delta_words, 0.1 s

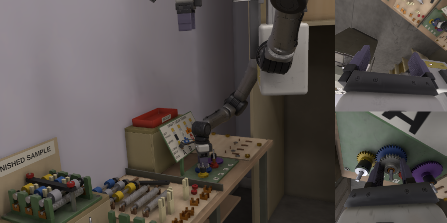R 127 703 1789, 0 100 0, -9 0 100, 42. L 59 27 1225, 0 100 0, 17 0 98, 94. Base. Camera 756, -2 23 97, 100 7 0

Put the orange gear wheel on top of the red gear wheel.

R right 1 up 12 away 1 L right 0 B500500500
